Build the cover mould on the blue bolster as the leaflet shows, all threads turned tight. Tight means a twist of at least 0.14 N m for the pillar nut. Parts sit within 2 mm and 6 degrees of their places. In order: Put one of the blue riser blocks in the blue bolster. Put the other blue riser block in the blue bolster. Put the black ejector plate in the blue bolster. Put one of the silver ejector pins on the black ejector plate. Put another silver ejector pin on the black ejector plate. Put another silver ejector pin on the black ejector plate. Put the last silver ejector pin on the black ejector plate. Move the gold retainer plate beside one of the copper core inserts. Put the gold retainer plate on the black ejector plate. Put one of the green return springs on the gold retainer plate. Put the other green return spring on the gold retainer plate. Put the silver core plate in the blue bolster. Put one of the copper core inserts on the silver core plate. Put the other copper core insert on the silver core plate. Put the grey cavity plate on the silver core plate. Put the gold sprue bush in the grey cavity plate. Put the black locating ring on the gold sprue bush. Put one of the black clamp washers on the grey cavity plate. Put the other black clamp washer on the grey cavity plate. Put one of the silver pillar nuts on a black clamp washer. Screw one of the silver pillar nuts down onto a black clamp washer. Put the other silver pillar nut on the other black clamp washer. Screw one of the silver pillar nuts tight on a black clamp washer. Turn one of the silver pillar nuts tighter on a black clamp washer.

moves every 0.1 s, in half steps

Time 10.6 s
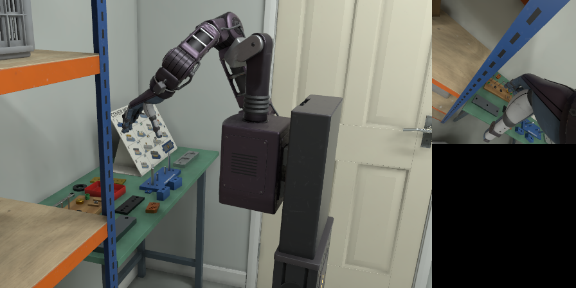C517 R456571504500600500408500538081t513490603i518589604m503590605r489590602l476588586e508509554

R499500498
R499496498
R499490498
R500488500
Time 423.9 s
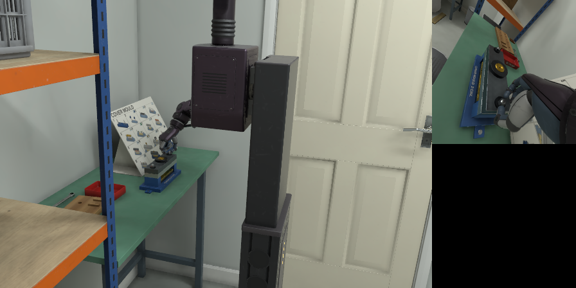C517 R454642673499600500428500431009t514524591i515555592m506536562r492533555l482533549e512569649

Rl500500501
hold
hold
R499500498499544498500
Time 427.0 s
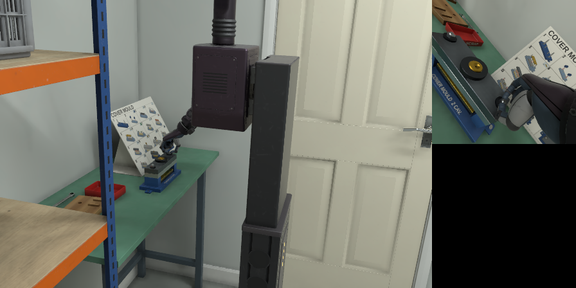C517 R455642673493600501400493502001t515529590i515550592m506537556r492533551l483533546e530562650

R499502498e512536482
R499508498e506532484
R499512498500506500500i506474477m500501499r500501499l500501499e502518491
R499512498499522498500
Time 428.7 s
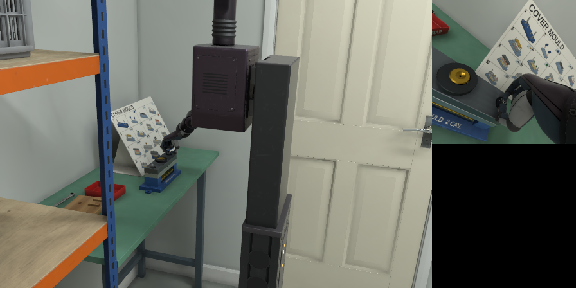C517 R455643673494600504411493545003t514528589i516551591m506538553r492535548l482535543e537574642

Ri500505501
hold
R499504498497500497500t500497502i499504502
R499496496495500491500t500497502i499504502
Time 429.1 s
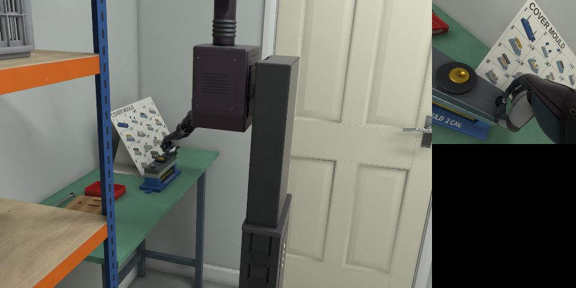C517 R456643673496600503411495546007t514526589i516553591m506538553r492535548l482535543e537573643

R497492497494500487500i499504502
Ri500504501
R499496496i499500500m500499503r500500502l500498502
Rm500500505r500499505l500498505
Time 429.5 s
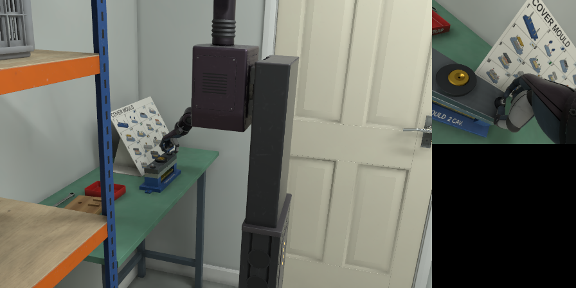C517 R456642673500600500411500546010t514524590i515557592m506537555r492534549l482534544e535571645

Ri500498499m500500505l500499503
R499500498m500500505l501500502
Ri500499500m500499504r500500502l501500501
R498500499
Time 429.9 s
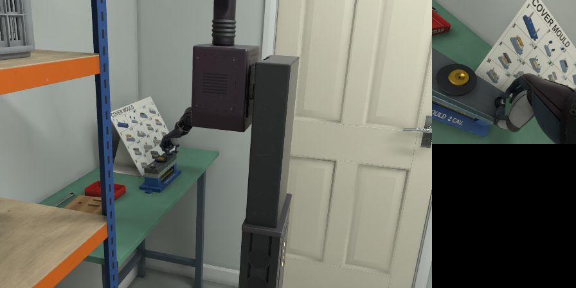C517 R456642673500600500411500546010t514523590i515555592m506536561r492534553l482533547e535571645

Rr500500502l500500501
Rm499500501l500500501
Rr500500502l500500501
Rl500500501
R499500498500498500500l500500501
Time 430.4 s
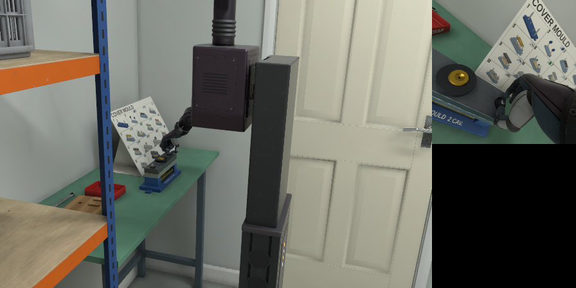C517 R456642673500600500411500545009t514524590i514555592m505536562r492534556l482533549e535571645

R499500496500488500500l500500502
R497500497500476500500
R498500499501480502500
R500500500502492506500
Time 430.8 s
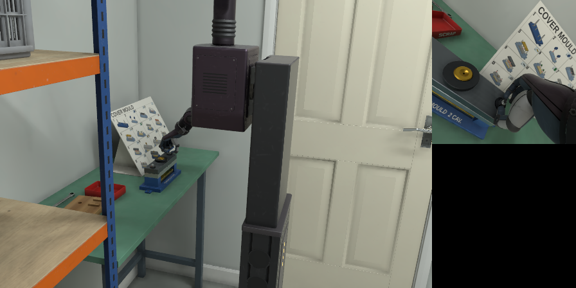C517 R455642673499600501406499534009t514524590i514555592m505536562r492534556l482533550e534567647

R499500498502498508500
R499500498502500508500
R499500498502500506500
hold
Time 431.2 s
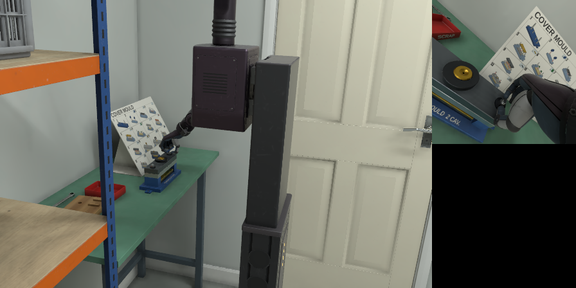C517 R455642673494600502406494534009t514524590i514555592m505536562r492534556l482533550e535568646

hold
Rt500503500i500496500
Rt501505500i501495500
Ri501495500
Rt500503500i500494499
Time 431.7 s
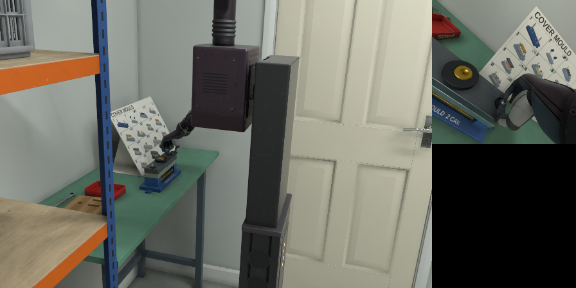C517 R455642673494600502406494534005t515527591i515552592m505536562r492534556l482533550e535568646

Rt500502498i501495497r500500499l500500499
R499506496m500500499r500500498
R499510496502502499500t501504498i501495497m500500498l500500498
R499510496500514500500t501505499r500500498
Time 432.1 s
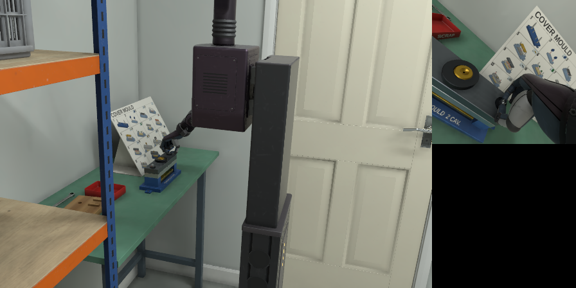C517 R455643673494600502406494534003t514527589i516549591m505536561r492534554l482533549e535569646

R499510496500528500500m500501498
R499510496500538500500t502506499i501494498l501500499
R499510498500540500500t503507499r500501499
R501510498500540500500t504507498i501493497
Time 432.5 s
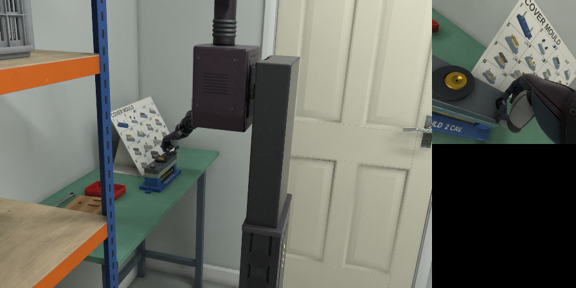C517 R455643673494600504417493556003t512527589i516549591m505537559r492534553l482533548e537580638

R499510498500540500500
R499510496499528498500t504509497i501491496m500500499l500500499
R499510496499512498500
Rt506510497i502490496r499500499
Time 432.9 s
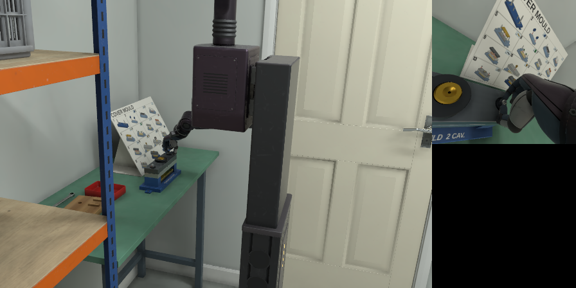C517 R455643673495600505429493570004t511527589i515550591m505537559r492534552l482533547e536587633

hold
Rt505510497m500500499r500500499
Rt501504499i500496499
Rt499499500i499500500m500500501r500500501
Rt499497500i499503500m500500501r500500501
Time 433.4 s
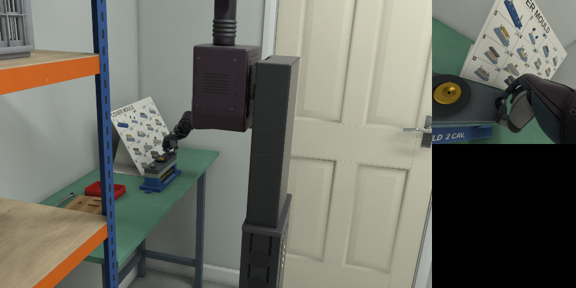C517 R455643673495600505430493571004t511527589i516550591m505537558r492534551l482533547e536587633

Ri499503500
R499508498t500497501
R499506498
R499500498496500495500t500497502i499503502
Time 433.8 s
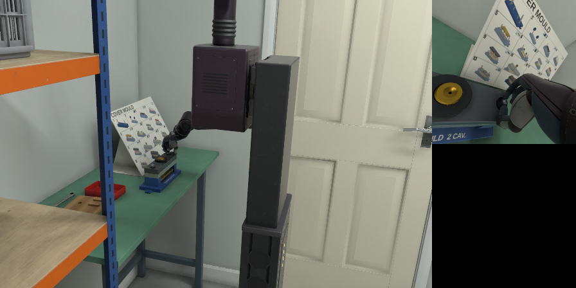C517 R455643673496600504430494571006t511525588i516551590m505537558r492534552l482533547e536587632

R498492499491500490500t501497502
R498492501492500492500
Rt501501501i499502501l500500501
Rt502501500i500501500m500500502r500500502
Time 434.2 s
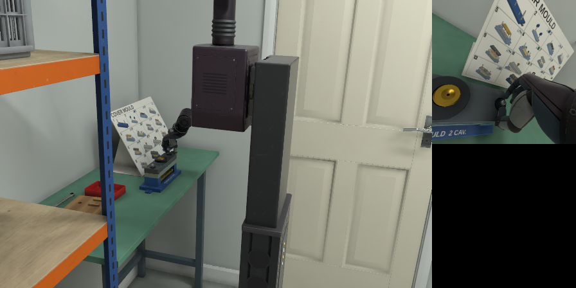C517 R455642673501600500430501571009t512523590i515554592m505537558r492534552l482533547e535585635

Rt502501501l500500501
Rl500500501
Rm500500502r500500502l500500501
R499498498500492500500t501500500l500500501
R499498498500470500500l500500501
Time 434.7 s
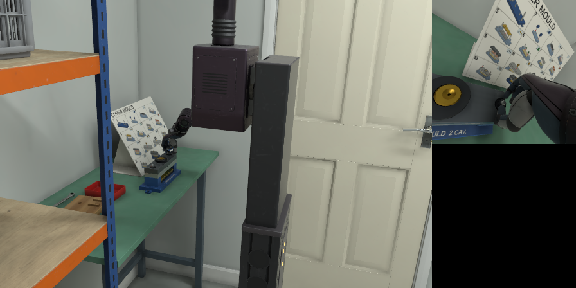C517 R455642673500600500428500569009t514524591i515555591m505537561r492534555l482533549e535584636

R498500499500452500500m500500501l500500501
R498500499500444500500
R499500498500452500500
R500498500501476504500
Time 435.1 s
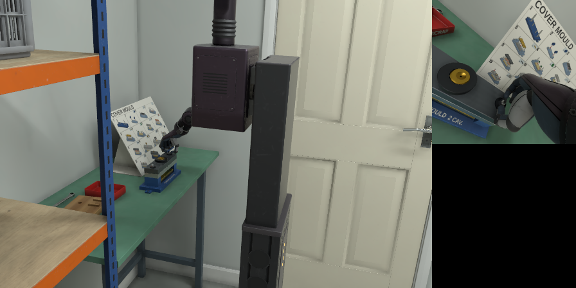C517 R455642673501600500408501539009t514524590i515555591m505537562r492534555l482533549e535573644

R499498498502494506500
R501500496502500506500
R501502496502500506500
R499502498504500505500
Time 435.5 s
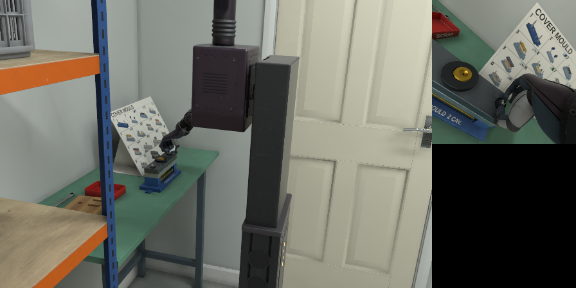C517 R455642673496600501407496536009t514524590i515555591m505537562r492534555l482533549e536572644

R499500498504500505500
hold
hold
Rt500503500i500497500
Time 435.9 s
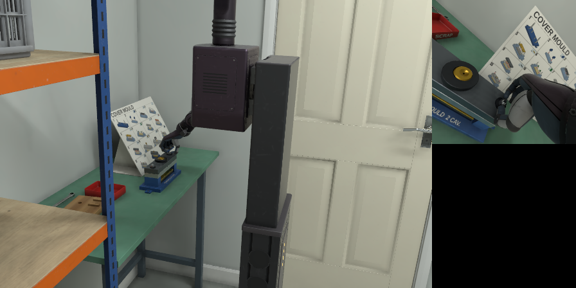C517 R455642673494600503407493536008t514525590i515554591m505537562r492534555l482533549e537573643

Rt500504500i500495500
hold
Rt500501500i500495500
Ri500498499
Rt502511494i503488493m500500498r500500498l501500499
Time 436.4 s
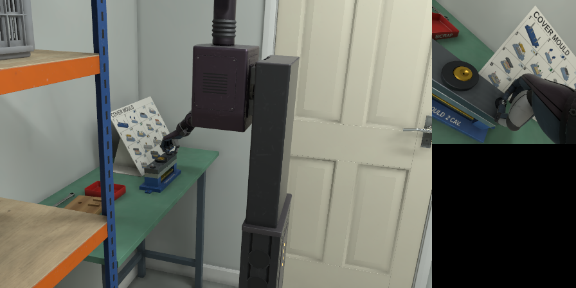C517 R455642673494600503407493536004t514527591i515550592m505537562r492534555l482533549e537573643

Rt503521486i505480484m500500497l501500498
Rt504525482i503477481r500500497
Rm500500497l500500498
R500504500t506526481i504475480r500500498l500500498
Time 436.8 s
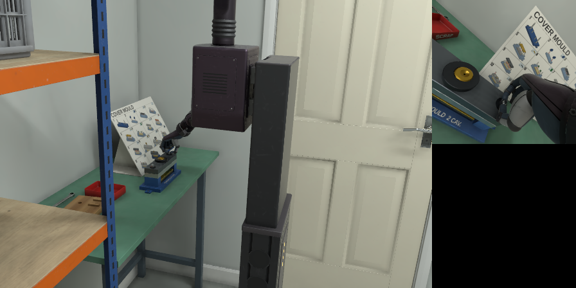C517 R455642673494600503407493536002t512528590i517549592m505537559r492534553l482533548e537573643

R499510502t507526480i505475479m500500497r500500498
R498512501500514500500r500500498l501501498
R498512501499530498500
R500512500499536498500m500500498r500500498l500500498
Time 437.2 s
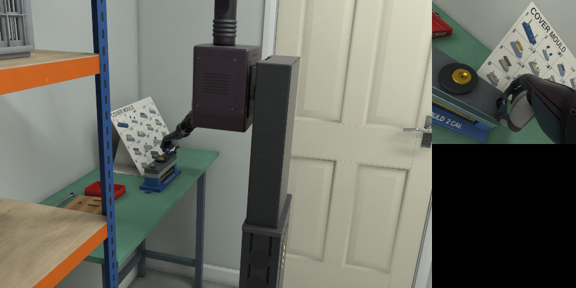C517 R455642672494600504411493545002t512529590i516550592m505537556r492534550l483534545e537578639

R500512500500540500500
R501510502500540500500m500500498r499500498l500501499
R500510500499540498500
R501510502499528498500
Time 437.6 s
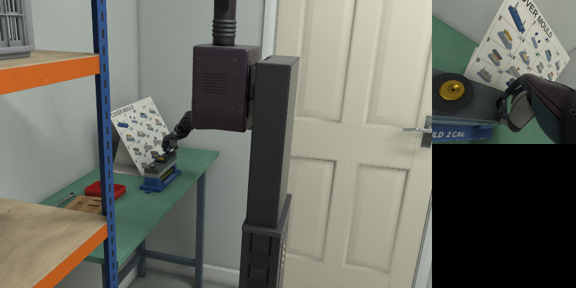C517 R455642672495600505428493569002t512529590i516550592m505537554r491534548l482534543e536589630

Rm500501499r500501499l500501499
hold
hold
R500510500499518498500
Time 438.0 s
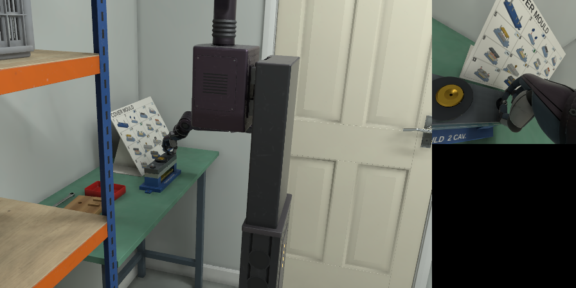C517 R455642672495600505431493572002t512529590i516550592m505538553r492535547l482535543e536590629

R500510500499534498500
R500510500500540500500t509526480i506475479r500501499
R502510499500542500500
R502510499499542498500
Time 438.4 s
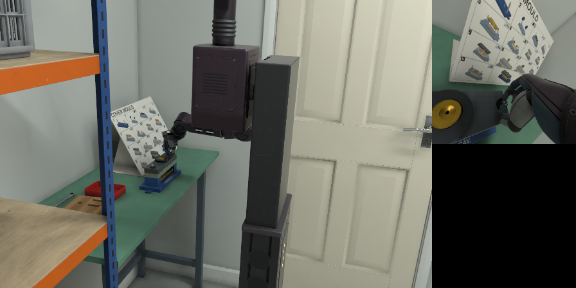C517 R455642672496600507452492587002t511529590i516550592m505538553r492536547l482535542e531598622

R502510499499540498500
R502510499500526500500
hold
hold
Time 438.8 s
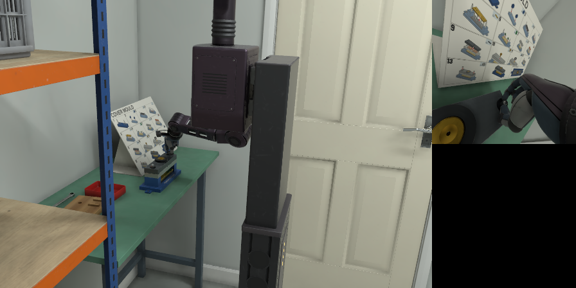C517 R455642672497600507469492595003t510529590i516550592m505538553r492536547l482535542e526601619

Rt509521486i504479486
Rt503508496i501492496
Rt500499500i500501500
Rt500497500i500503500
Rt500495500i500506500
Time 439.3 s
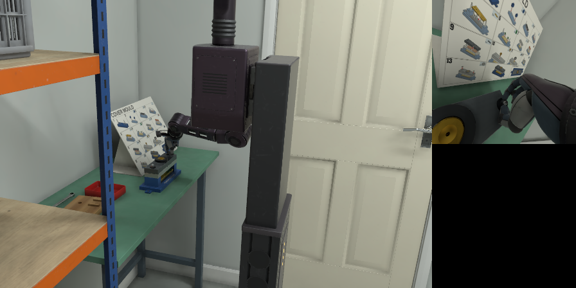C517 R455643673498600507469492595003t510528589i516550591m505538553r492536547l482535542e526601619

Ri499505501
R499506498498500499500t499495502
R499498498493500496500t499497502i499503502
R499490498488500495500t499496502
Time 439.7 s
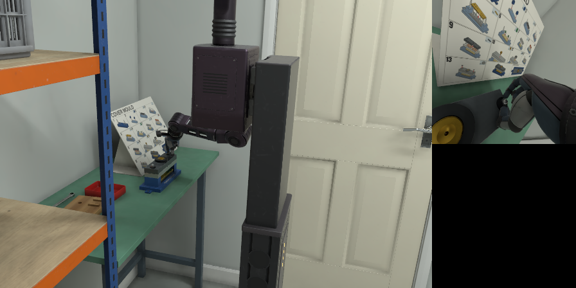C517 R456643673499600504469496595010t510524589i515555592m505538553r492536547l482535542e525601619

R499490498491500496500i501500500
Rt502500501i500499500m500499503r500499503l500499503
R499498498t504502501m500500505
Rm500500505r500499505l501498505
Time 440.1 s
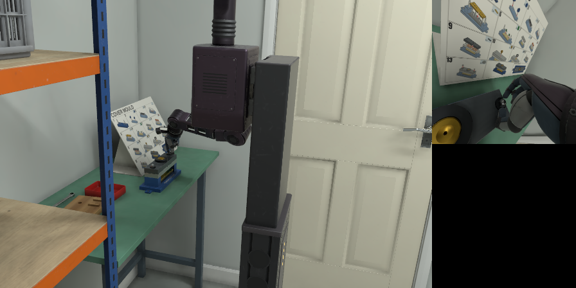C517 R456642672501600500469500595011t511522590i515555592m505537556r492535549l482534545e525600621

R498500499500494500500t503501500m500500505l500500503
R498500501500460500500m500499504l500500502e533472528
R500500500500424500500m500499503r500500502l500500501
R502500499500406500500i499500499m500500502l500500501
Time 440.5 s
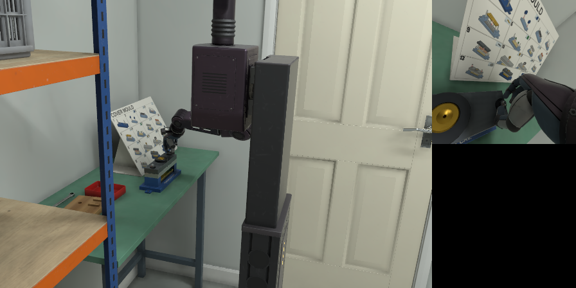C517 R455642673501600500443500582009t514524590i515555592m505536561r492534553l482534548e531595626

R499500498498404501500r500500502l500500501
R497498497498410501500l500500501
R498498499498416501500
R499498502500420500500r500499501e476448542
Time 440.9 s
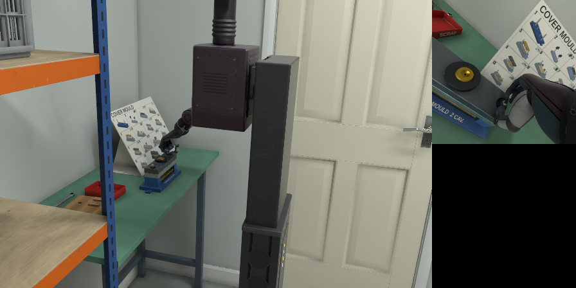C517 R455642672501600500404501528010t514524590i515555591m505537562r492534555l482534549e535576642

R499496504500422500500
R498496499499430502500
R497498497499460504500l501499501
R498500499500486506500
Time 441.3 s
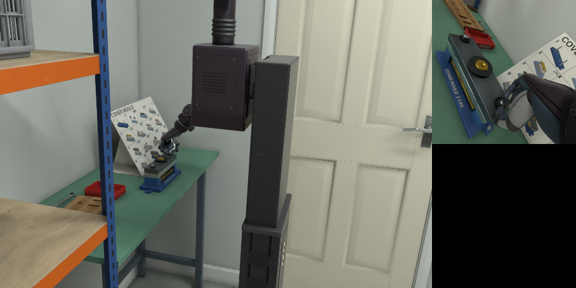C517 R455642673500600500402500482010t514524590i515555591m505537562r492533555l482533549e528576644

R499502498498498507500
R499502498498500507500
R499502498500500506500
R499502498
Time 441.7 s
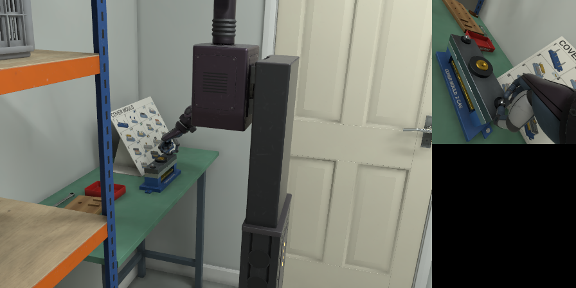C517 R454642673494600499402494481010t514524590i515555591m505537562r492533556l482533550e528577642

hold
hold
Rt500505500i500495500
hold
Rt500502500i500495500
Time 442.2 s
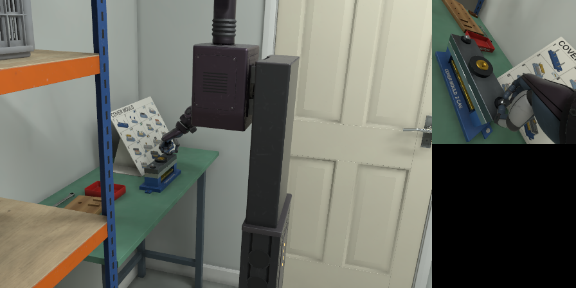C517 R455642673494600499402494481005t514526590i515552592m505537562r492533556l482533550e529578642

Rt500497500i500495500
Ri501495500
Rt501506498i501494497
Rt502518492i503486490m500500498r500500498l500500498
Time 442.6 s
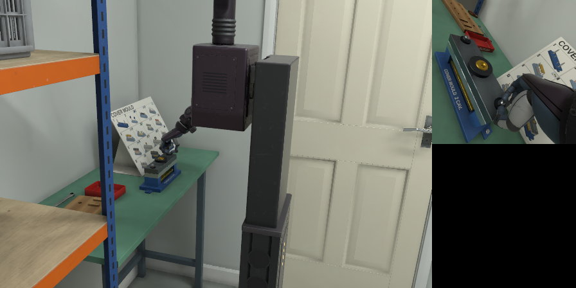C517 R454642673494600499402494481005t514525590i516547591m505537562r492533556l482533550e528578642

Rt504526484i505479482m500500497
R499502498t504526483i506478480r500500497
R499508498t504527482i506476479m500500497l501500498
R499512498501504502500r500500498
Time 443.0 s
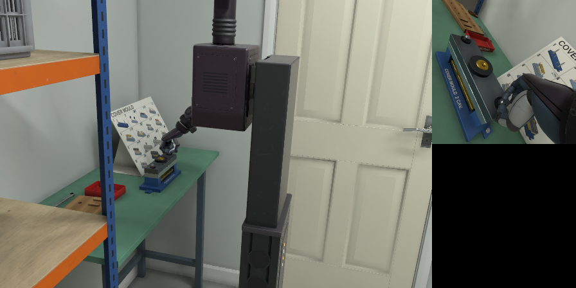C517 R455643673494600499402494481003t514527590i516548591m505537559r492533553l482533548e528578642

R499512498500520500500m500500497r500500498l501500498
R499512498500534500500i506475478r500500498l500500498
R499514498500538500500
R500514500500540500500m500500498r500500498l500500498
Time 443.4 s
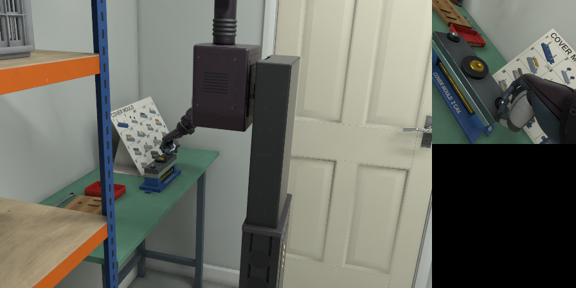C517 R455643673493600501400493498002t512528590i516549591m505537556r492533551l483533545e533576642

R500514500499540498500
R499512498498534499500
R498512499498520501500i506475479m500501498r500501499l500501499
hold
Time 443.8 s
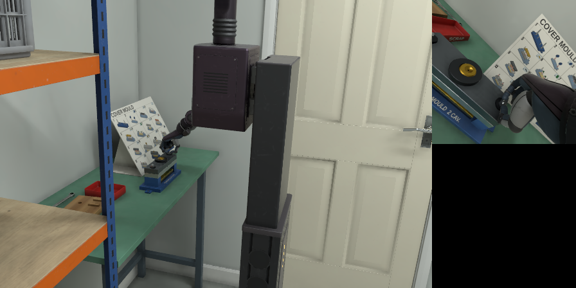C517 R455643673493600502403493524003t510528590i516549592m505537554r492533549l482533544e535575642

hold
Rt509524484i506476481
R498512501500502500500t504512494i502488493
Rt500499500i500501500
Rt500498500i500503500
Rt499495500i499505500
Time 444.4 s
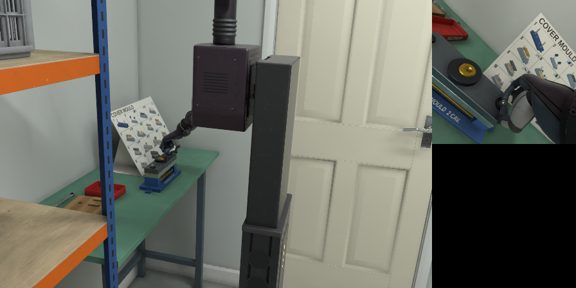C517 R455643673493600502403493524003t510527589i516549591m505538553r492534548l482534543e536575642

Ri499505501
hold
R499502498498500494500t499496503i499504503
R499494498496500487500t499495503i499505503
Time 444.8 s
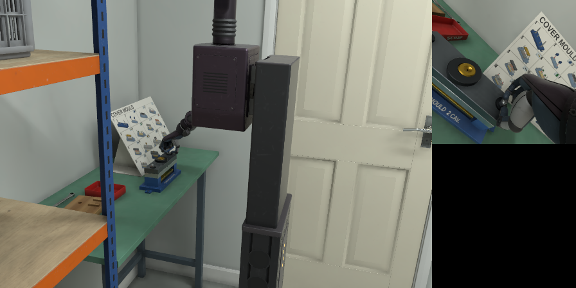C517 R455643673495600501403495525008t509524588i515552590m505538553r492534548l482534543e535575642

R498494499499500488500t500496502
Rt501500501m500499502r500500501l500500501
Rt503502500i500500499m500499505r500500503
R499496498500500500500t504503500i500499499r500499503l500499504
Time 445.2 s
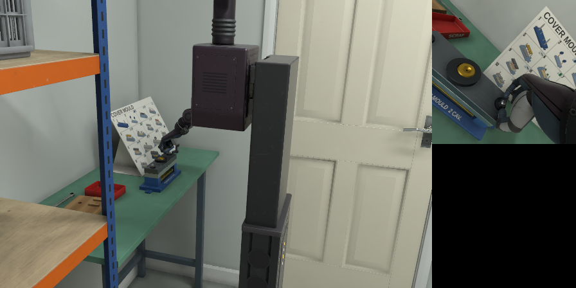C517 R455642673500600500403500525012t510522591i515556592m505537555r492534550l482534544e534574643

Rt504502500m500500505r500499503
R499498498m500500505
R499500498499478498500r500500502l500500501
R499500498499446498500l500500501
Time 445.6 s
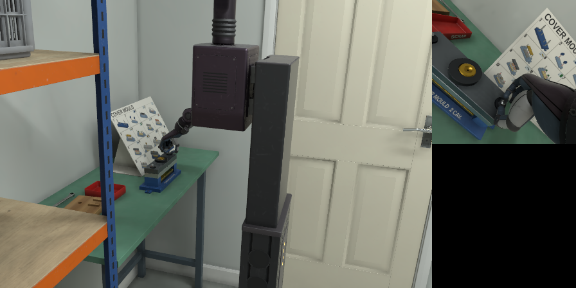C517 R455642673501600500402501518009t514524591i515555592m505537561r492533553l482533548e533573644

R498500499500434500500m500500501l500500501
R497498497499454504500r499501502l500500502
R499498496500482506500
R501500498500498506500
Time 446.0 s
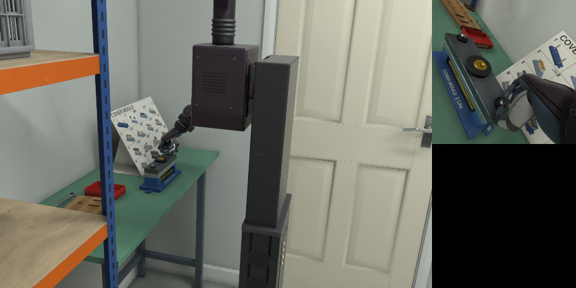C517 R455642673499600500401498486009t514524591i515555592m505536562r491534555l482533549e529574644

R503500497500500506500r500500501
R501500498500500506500
R499500498499500504500
R499502498499500502500
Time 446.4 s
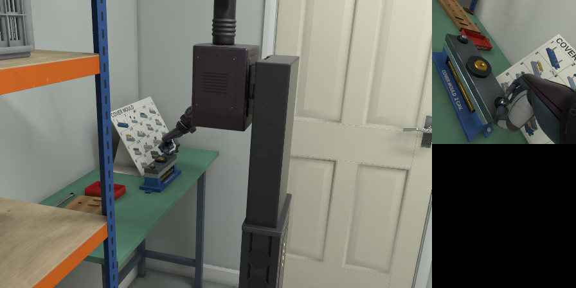C517 R455642673494600499401494486009t514524591i515555592m505536562r491534556l482533550e530576643

hold
hold
Rt500504500i500495500
hold
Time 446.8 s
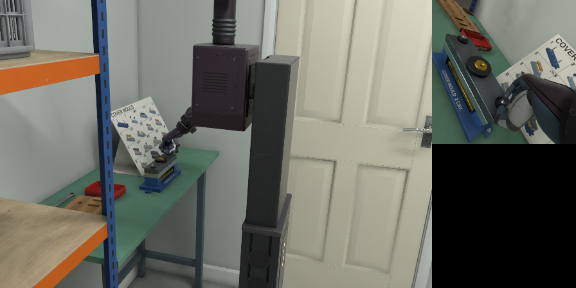C517 R455642673494600499401493486006t514526590i515553592m505536562r492534556l482533550e530576643

Ri501495500
Ri501495500
Rt500498500i500499500
Rt502509495i502490494m500500499r500500499l501500499
Rt503519488i504482486m500500497r500500497l501500498
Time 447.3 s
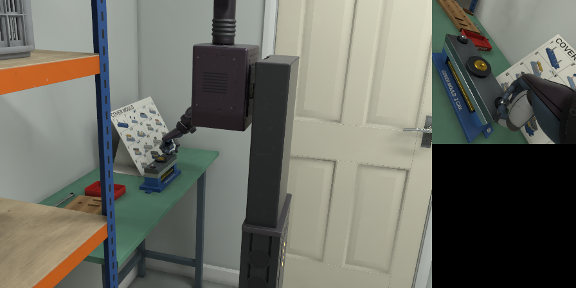C517 R455642673494600499401494486003t514527590i516549591m505537562r492534555l482533550e530576643

Rt504525482i505477480
Rt504525483m500500497r500500497l500500498
R499504496t505526482i506475480m500500497l500500498
R499510496500502500500i506475479r500500498
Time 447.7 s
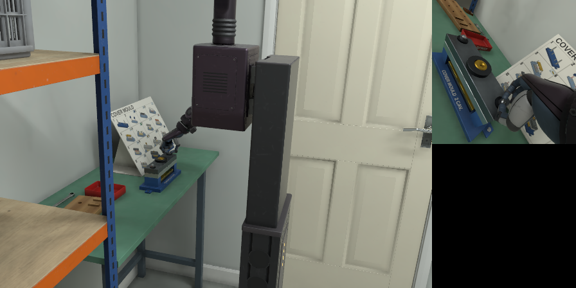C517 R455642673494600499401494486002t514528590i516549592m505537558r492533552l482533547e530576643

R499510496500516500500m500500497r500500498l501501498
R499512498500532500500
R499512498499540498500t505525481m500500498r500500498l500500498
R499512498499540498500
